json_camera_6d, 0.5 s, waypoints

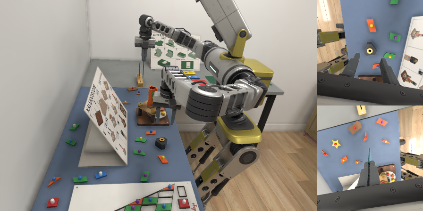R -84 -269 1316, -9 86 50, 99 1 15, 1. L 27 63 955, -9 87 49, -99 -12 5, 49. Base. Camera 675, 9 -87 -49
{"right": {"position": [-0.084, -0.269, 1.316], "rotation": [-0.124, -0.506, 0.853, 0.988, 0.015, 0.152], "gripper": 0.001}, "left": {"position": [0.027, 0.063, 0.955], "rotation": [-0.102, 0.482, -0.870, -0.991, -0.125, 0.047], "gripper": 0.049}, "base": [0.000, 0.000, 0.000]}

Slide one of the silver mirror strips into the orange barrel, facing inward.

{"right": {"position": [-0.055, -0.241, 1.127], "rotation": [-0.124, -0.502, 0.856, 0.988, 0.013, 0.151], "gripper": 0.000}, "left": {"position": [0.027, 0.063, 0.955], "rotation": [-0.102, 0.482, -0.870, -0.991, -0.125, 0.047], "gripper": 0.049}, "base": [0.000, 0.000, 0.000]}
